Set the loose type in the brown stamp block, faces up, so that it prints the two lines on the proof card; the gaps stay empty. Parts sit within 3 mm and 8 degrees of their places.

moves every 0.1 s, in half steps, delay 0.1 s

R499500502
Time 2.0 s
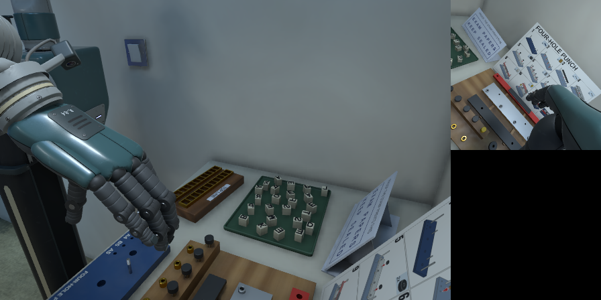C525 R473554318500600500599500483096t515488623i521606624m504606625r487607622l472604602e368496308

Rm500498500
Ri498500500m500481499r500489501l500498501
R500498504i496500500m500456485r500458494l502476507
Ri495500500m502444462r502436467l506446496
Rm502457456r503447447l507438468
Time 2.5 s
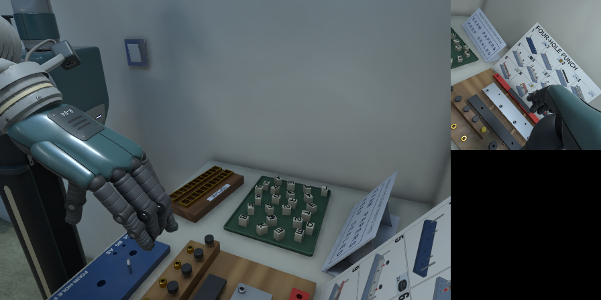C525 R473554318500600500599500483081t515488623i518606624m504563611r488565615l474579609e368496308

Ri498500500m502481467r502475452l504460454
Rm501495486
Rm500498493l501500485
Rm500500495r500500498l501500497
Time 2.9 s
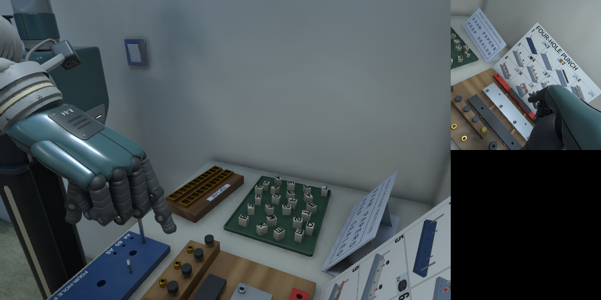C525 R473554318500600500599500483071t515488623i516605624m506543578r490540567l478539564e368496308

R499496502l501500498
R499488502e498492499
R501476503l501500498e498478499
R501466503l500500498e500466500
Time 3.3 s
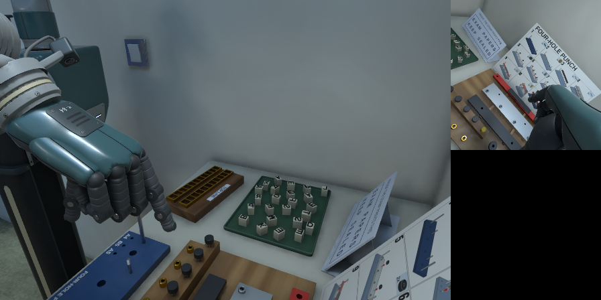C525 R473552318500600500598500483072t515488623i516605624m506544574r490540567l479539562e367494308

R501458503e500462500
R499448502e497458501
R499444502e497456501
R499450502e497456501
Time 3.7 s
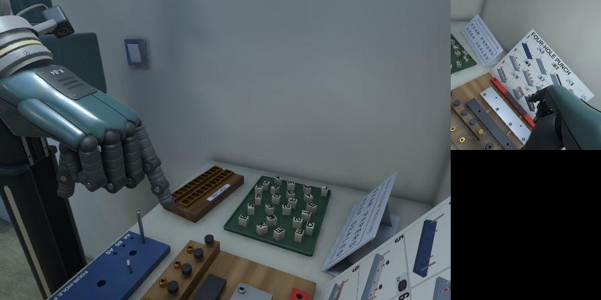C525 R473541318500600500599500483072t515488623i516605624m506544574r490540567l478539560e367485308

R500454504e498458499
R500456504e498458499
R501454503e498458499
R499456502e498458499
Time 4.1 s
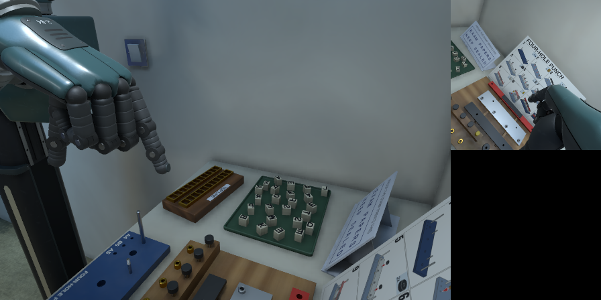C525 R473532318500600500599500483072t515488623i516605624m506544574r490540567l478539560e367476308

R499456502e498458499
R498454503e498458499
R500452504e498456499
R500452504e498454499
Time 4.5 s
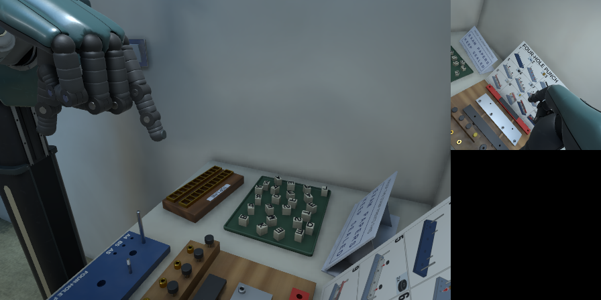C525 R473524318500600500598500483072t515488623i516605624m506544574r490540567l478539560e367467308

R501452503e500454500
R499454502e497456501
R499456502e497458501
R498458503e498458499
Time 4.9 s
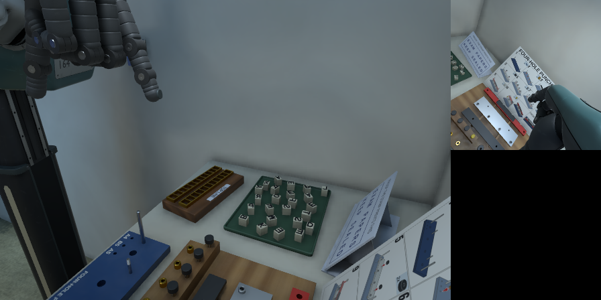C525 R473514318500600500599500483072t515488623i516605624m506544574r490540567l478539560e367458308

R500454504e498456499
R501452503e498456499
R501452503e498456499
R499456502e498456499
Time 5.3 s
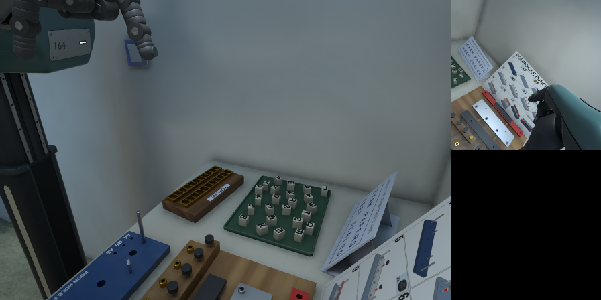C525 R473505318500600500598500483072t515488623i516605624m506544574r490540567l478539560e367449308

R500464504e498456499
R500474504e500466500
R500486504e498482499
R499494502
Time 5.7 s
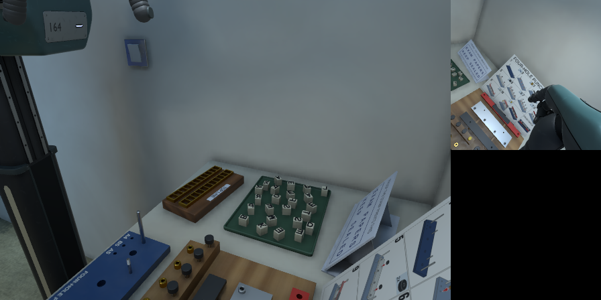C525 R473500318500600500599500483072t515488623i516605624m506544574r490540567l478539560e368441308

hold
hold
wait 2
R502498505
R507502508498496499500
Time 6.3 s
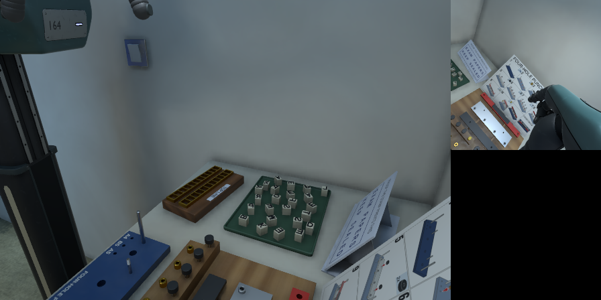C525 R473500318500600500599500483072t515488623i516605624m506544574r490540567l478539560e368441308

R513506514497490501500
R521508519497484501500
R527510525496480500500e535536471
R534514529496478500500e539546464
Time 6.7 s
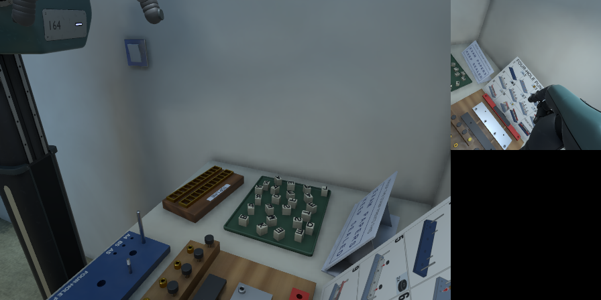C525 R476501320500600498600500490072t515488623i516605624m506544574r490540567l478539560e372445304

R537516532496474500500e544554463
R539518533497472498500e546562464
R540518534497472494500e546578464
R540520532498474492500e544586467
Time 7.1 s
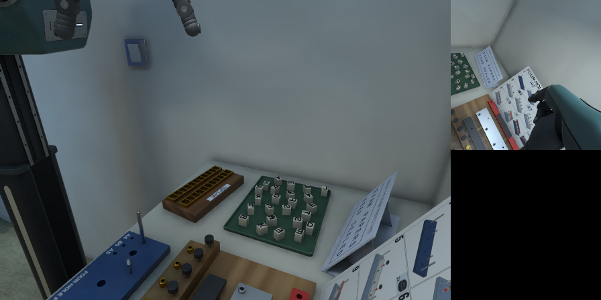C525 R485505327502600495599498511072t515488623i516605624m506544574r490540567l478539560e382458297

R536520525500476491500e543600474
R532522516501480489500e536610481
R529524505502484488500
R523528492502490488500
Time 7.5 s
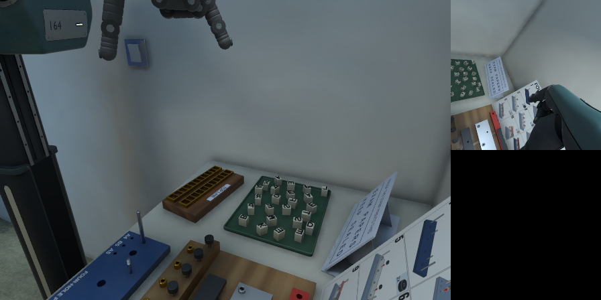C525 R491509330509600497597492524072t515488623i516605624m506544574r490540567l478539560e389475293

R511532476504498489500
R498540462506504490500
R487548446506510494500
R473558434505514496500
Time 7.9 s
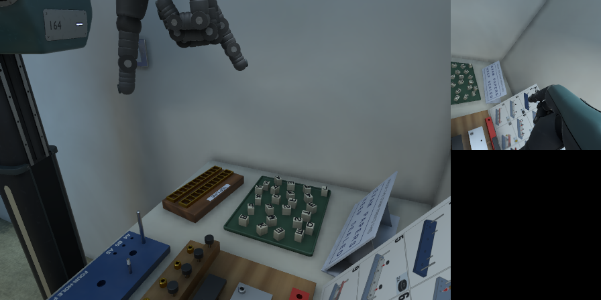C525 R492518322516599500596484524072t515488623i516605624m506544574r490540567l478539560e383462296

R456566427504518500500
R439572424503522502500
R427576426503524506500
R416578429501526510500
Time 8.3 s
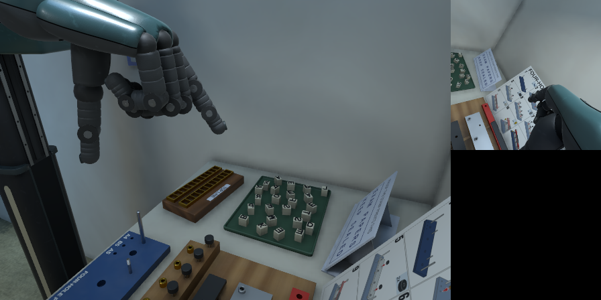C525 R484531309516599501598484512072t515488623i516605624m506544574r490540567l478539560e377452300

R409576434502526513500
R405570444502524513500
R410562456502520513500
R419552465500518512500
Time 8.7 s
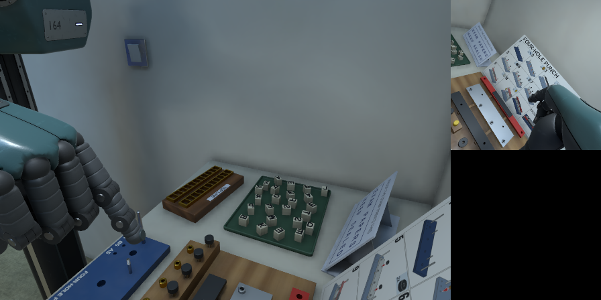C525 R465545295508600501600492494072t515488623i516605624m506544574r490540567l478539560e372448303

R430542474500516512500
R445530483500512509500
R467518493499506506500
R484508500
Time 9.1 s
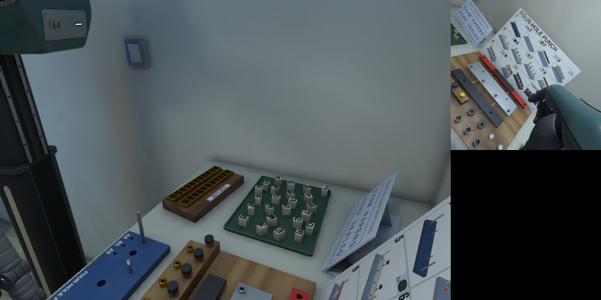C525 R452553289501600501599499485072t515488623i516605624m506544574r490540567l478539560e371446304

hold
R502500505
hold
hold
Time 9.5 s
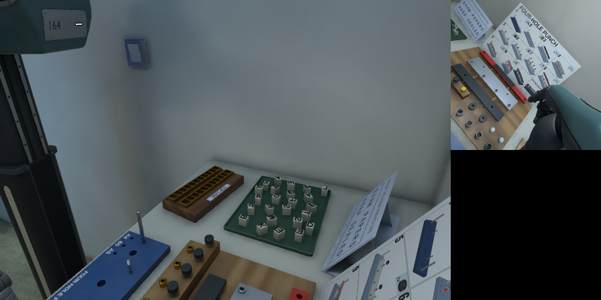C525 R450554289501600500599499485072t515488623i516605624m506544574r490540567l478539560e371446304

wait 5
R500498504
R498498503
hold
hold
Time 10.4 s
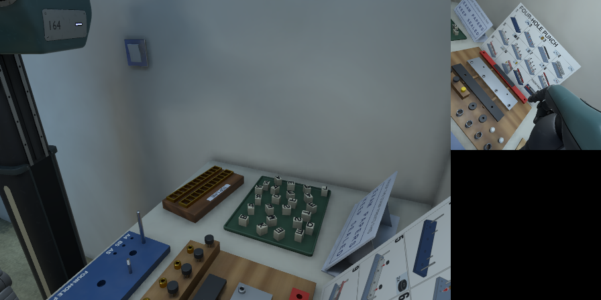C525 R450554289501600500599499485072t515488623i516605624m506544574r490540567l478539560e370447304

hold
B500500501
B500501508
B500502519
B501503532
